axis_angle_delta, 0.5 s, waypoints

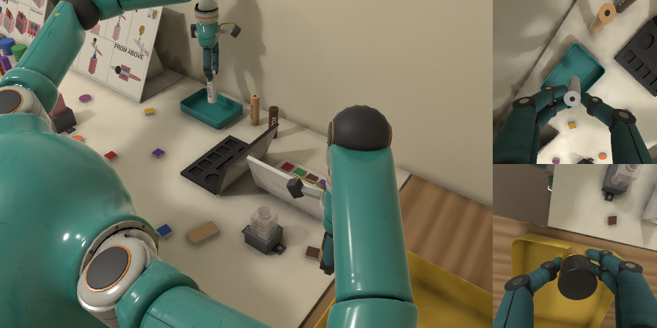R 331 -375 176, -1 0 -100, 91 42 0, 31, tips 0 -24 145, 12 24 146, -12 24 146. L 591 244 138, -1 0 -100, -71 -70 0, 15, tips 0 15 145, 12 -18 147, -12 -16 147. Base. Camera -45 -587 731, 51 55 -66, 73 -68 -1

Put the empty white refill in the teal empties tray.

right position: 0.0 0.0 0.0; gripper: 1.6; thumb: 0.0 2.9 -1.3; index: 0.0 -2.5 -1.0; middle: 0.0 -2.5 -1.0
left position: 0.0 0.0 -3.3; gripper: 0.1; thumb: 0.0 -1.2 -0.5; index: 0.0 1.0 -0.3; middle: 0.0 1.0 -0.3
base: 0.0 0.0 0.0
